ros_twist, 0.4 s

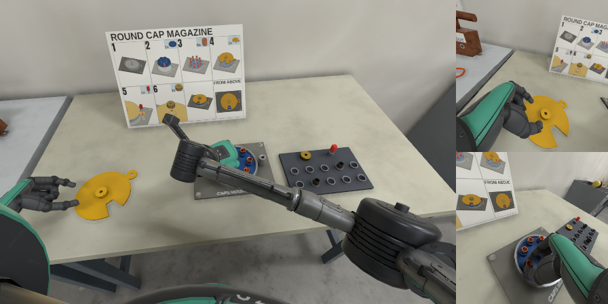R 435 140 48, 23 27 -93, 76 -65 0, 4, tips 16 32 124, 16 58 125, 6 45 63, -10 43 56, -22 42 51. L 248 458 64, 50 -51 -70, -71 -71 1, 27, tips 15 -18 125, 15 -76 126, 6 -43 74, -10 -40 66, -21 -39 60. Base. Head 13 49. Camera 93 19 532, 61 15 -78, 23 -97 -1

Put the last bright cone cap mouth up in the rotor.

right_twist: {linear: {x: 0.000, y: -0.002, z: -0.003}, angular: {x: 0.00, y: 0.00, z: 0.00}}
right_gripper: {position: 0.000}
right_thumb: {thumb_x: 0.000, thumb_y: 0.000, thumb_z: 0.000}
right_index: {index_x: 0.000, index_y: 0.000, index_z: 0.000}
right_middle: {middle_x: 0.000, middle_y: 0.000, middle_z: 0.000}
right_ring: {ring_x: 0.000, ring_y: 0.000, ring_z: 0.000}
right_little: {little_x: 0.000, little_y: 0.000, little_z: 0.000}
left_twist: {linear: {x: 0.000, y: 0.000, z: 0.000}, angular: {x: 0.00, y: 0.00, z: 0.00}}
left_gripper: {position: 0.027}
left_thumb: {thumb_x: 0.000, thumb_y: 0.000, thumb_z: 0.000}
left_index: {index_x: 0.000, index_y: 0.000, index_z: 0.000}
left_middle: {middle_x: 0.000, middle_y: 0.000, middle_z: 0.000}
left_ring: {ring_x: 0.000, ring_y: 0.000, ring_z: 0.000}
left_little: {little_x: 0.000, little_y: 0.000, little_z: 0.000}
cmd_vel: {linear: {x: 0.000, y: 0.000}, angular: {z: 0.000}}
head: {pan: 0.00, tilt: 0.00}
